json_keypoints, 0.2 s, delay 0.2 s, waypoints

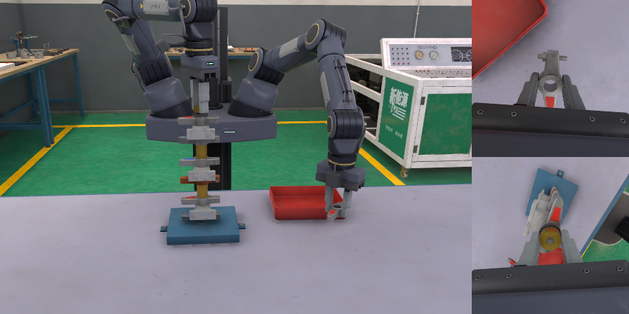R 570 -28 330, 0 0 -100, -89 -45 0, 30. L 614 314 69, -1 0 -100, 68 73 -1, 33. Base. Camera 1557 -2 548, -94 6 -33, 6 100 0
{"right": {"points": [570.2, -27.7, 449.8, 592.8, -16.4, 329.9, 547.9, -39.2, 329.8]}, "left": {"points": [615.1, 314.4, 189.1, 632.4, 333.4, 68.9, 596.1, 294.2, 69.4]}, "base": [0.0, 0.0, 0.000]}

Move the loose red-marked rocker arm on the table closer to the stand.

{"right": {"points": [569.7, -27.1, 449.2, 572.2, -17.2, 329.2, 567.3, -37.2, 329.2]}, "left": {"points": [614.7, 313.6, 144.1, 622.8, 319.0, 24.1, 605.7, 308.7, 24.2]}, "base": [0.2, -0.6, 0.000]}
